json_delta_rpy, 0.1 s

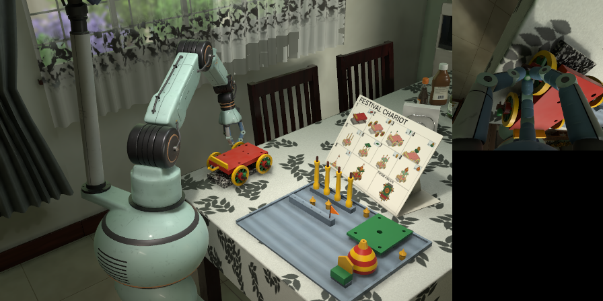R 557 136 73, -6 -18 -98, -26 -95 19, 8, tips 0 -12 146, 10 6 146, -11 6 146. Base. Camera -853 -871 961, 71 53 -47, 57 -82 -6

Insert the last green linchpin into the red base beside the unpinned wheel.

{"arm": {"grip": 0.08, "thumb": {"thumb_x": 0.0, "thumb_y": -2.1, "thumb_z": 0.0}, "index": {"index_x": 1.3, "index_y": 1.1, "index_z": 0.3}, "middle": {"middle_x": -1.0, "middle_y": 1.1, "middle_z": 0.0}}}
